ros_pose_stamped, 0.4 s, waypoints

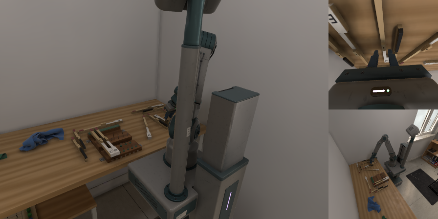R 433 -232 56, 44 1 -90, -1 100 0, 28. Base. Camera -475 560 649, 70 -58 -41, -62 -78 5
pose: {position: {x: 0.4331, y: -0.2315, z: 0.0559}, orientation: {x: -0.006, y: 0.974, z: 0.002, w: 0.228}}
gripper: {position: 0.0278}
base: {forward: 0.0000, left: 0.0000, turn_left: 0.000}

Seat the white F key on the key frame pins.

pose: {position: {x: 0.4331, y: -0.2313, z: 0.0386}, orientation: {x: -0.006, y: 0.973, z: 0.002, w: 0.229}}
